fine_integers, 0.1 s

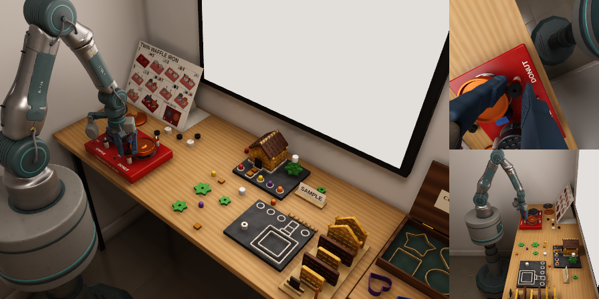R 390 76 102, 0 0 -100, -80 60 0, 33. Base. Camera -185 -1105 1139, 53 56 -63, 73 -68 0
38966,7642,10243,13962,-28100,-14,3254,0,0,0

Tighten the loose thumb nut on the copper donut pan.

38670,6821,10234,21159,-23155,-3,3254,7,21,-2
